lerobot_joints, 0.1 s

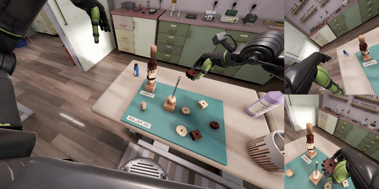R joints 95 58 -82 113 -104 63 -115, 509 -165 321, 0 37 -93, 100 1 0, 29, tips 15 16 124, 14 75 125, 6 45 63, -10 43 56, -22 41 51. L joints 103 47 -65 93 74 -98 41, 533 247 457, 0 0 -100, -100 0 0, 96, tips 15 12 123, 21 -106 124, 4 -106 125, -13 -107 122, -28 -104 102. Torso joints 405. Camera 99 12 630, 62 10 -77, 16 -99 0
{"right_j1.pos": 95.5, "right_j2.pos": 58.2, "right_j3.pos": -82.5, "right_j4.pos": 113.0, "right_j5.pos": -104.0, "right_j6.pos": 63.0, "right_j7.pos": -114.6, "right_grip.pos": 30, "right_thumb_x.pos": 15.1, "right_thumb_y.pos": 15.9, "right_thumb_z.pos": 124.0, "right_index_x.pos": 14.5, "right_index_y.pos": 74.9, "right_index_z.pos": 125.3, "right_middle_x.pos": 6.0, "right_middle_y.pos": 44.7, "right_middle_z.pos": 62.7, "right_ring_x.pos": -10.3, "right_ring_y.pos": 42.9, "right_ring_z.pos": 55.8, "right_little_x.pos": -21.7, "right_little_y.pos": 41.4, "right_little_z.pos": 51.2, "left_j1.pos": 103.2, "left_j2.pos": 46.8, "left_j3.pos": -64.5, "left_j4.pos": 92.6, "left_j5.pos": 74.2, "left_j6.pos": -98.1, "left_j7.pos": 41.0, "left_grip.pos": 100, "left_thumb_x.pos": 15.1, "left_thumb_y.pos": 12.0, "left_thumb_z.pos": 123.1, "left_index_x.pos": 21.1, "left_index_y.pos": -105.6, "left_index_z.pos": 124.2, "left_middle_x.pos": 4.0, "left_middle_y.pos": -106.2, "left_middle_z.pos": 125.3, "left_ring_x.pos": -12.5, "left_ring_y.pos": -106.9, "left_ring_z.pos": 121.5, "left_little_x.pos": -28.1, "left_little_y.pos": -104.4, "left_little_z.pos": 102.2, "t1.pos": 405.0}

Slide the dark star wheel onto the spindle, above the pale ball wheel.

{"right_j1.pos": 95.6, "right_j2.pos": 57.5, "right_j3.pos": -82.6, "right_j4.pos": 113.2, "right_j5.pos": -104.6, "right_j6.pos": 63.6, "right_j7.pos": -113.8, "right_grip.pos": 14, "right_thumb_x.pos": 16.4, "right_thumb_y.pos": 37.0, "right_thumb_z.pos": 120.0, "right_index_x.pos": 17.1, "right_index_y.pos": 53.9, "right_index_z.pos": 120.8, "right_middle_x.pos": 6.0, "right_middle_y.pos": 44.7, "right_middle_z.pos": 62.6, "right_ring_x.pos": -10.5, "right_ring_y.pos": 43.3, "right_ring_z.pos": 55.6, "right_little_x.pos": -21.0, "right_little_y.pos": 40.5, "right_little_z.pos": 52.0, "left_j1.pos": 103.2, "left_j2.pos": 46.8, "left_j3.pos": -64.5, "left_j4.pos": 92.5, "left_j5.pos": 74.2, "left_j6.pos": -98.1, "left_j7.pos": 41.0, "left_grip.pos": 100, "left_thumb_x.pos": 15.1, "left_thumb_y.pos": 12.0, "left_thumb_z.pos": 123.1, "left_index_x.pos": 21.1, "left_index_y.pos": -105.6, "left_index_z.pos": 124.2, "left_middle_x.pos": 4.0, "left_middle_y.pos": -106.2, "left_middle_z.pos": 125.3, "left_ring_x.pos": -12.5, "left_ring_y.pos": -106.9, "left_ring_z.pos": 121.5, "left_little_x.pos": -28.1, "left_little_y.pos": -104.4, "left_little_z.pos": 102.2, "t1.pos": 405.0}
